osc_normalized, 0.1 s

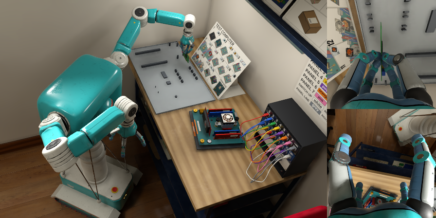R 366 -176 242, 0 -1 -100, -24 97 -1, 126, tips 0 -73 123, 72 0 123, 0 72 123, -72 0 123. L 319 674 134, 1 1 -100, -7 -100 -1, 0, tips 0 6 123, 7 0 122, 0 -7 122, -6 0 123. Base. Camera 781 -870 1326, -24 63 -73, 91 41 5

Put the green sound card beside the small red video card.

[0.000, 0.000, 0.000, 0.000, 0.000, 0.000, -1.00, 0.000, 0.000, 0.000, 0.000, 0.000, 0.000, 0.000, 0.000, 0.000, 0.000, 0.000, 0.000, 0.086, -0.144, -0.003, 0.008, -0.007, -0.024, 1.00, 0.000, 0.000, 0.000, 0.000, 0.000, 0.000, 0.000, 0.000, 0.000, 0.000, 0.000, 0.000, 0.000, 0.000, 0.000]
